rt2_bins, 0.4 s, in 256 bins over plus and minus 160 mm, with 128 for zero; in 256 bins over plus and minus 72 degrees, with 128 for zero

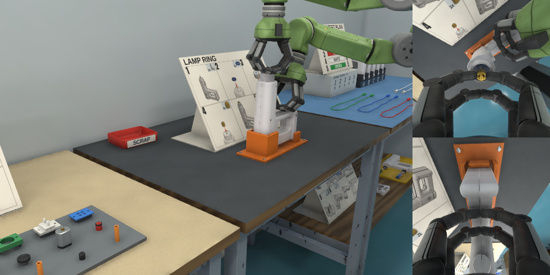R 514 -101 112, 19 32 -93, -86 51 0, 0, tips 18 -6 129, 18 5 129, -18 6 131, -18 -6 130. L 550 -14 236, 0 0 -100, -92 -39 0, 11, tips 18 13 130, 18 -14 130, -18 -6 130, -18 6 130. Base. Camera 517 1056 399, 18 -93 -31, -98 -19 1

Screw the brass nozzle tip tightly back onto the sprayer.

0 128 128 128 128 128 128 255 128 128 128 128 128 128 128 128 128 128 128 128 130 129 129 128 128 116 255 128 121 124 128 137 120 128 137 121 128 119 121 128 128 128
